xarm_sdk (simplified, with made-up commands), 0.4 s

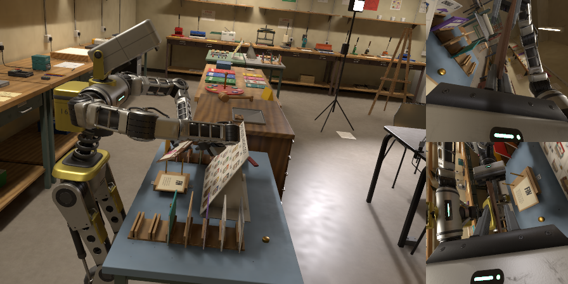R 430 -126 264, -57 68 -46, 60 -4 -80, 30. L 353 -49 215, -4 -100 2, -57 4 82, 5. Base. Camera 512 -1387 742, -1 94 -35, 99 5 10
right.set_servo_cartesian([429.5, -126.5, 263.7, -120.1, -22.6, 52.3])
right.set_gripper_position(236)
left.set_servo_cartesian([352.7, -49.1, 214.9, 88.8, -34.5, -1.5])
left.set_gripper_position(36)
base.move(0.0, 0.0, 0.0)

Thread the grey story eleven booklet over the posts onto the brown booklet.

right.set_servo_cartesian([501.2, -193.2, 229.5, -142.4, -22.7, 67.5])
left.set_servo_cartesian([312.5, 2.1, 196.3, 84.5, -13.6, 18.5])
left.set_gripper_position(3)
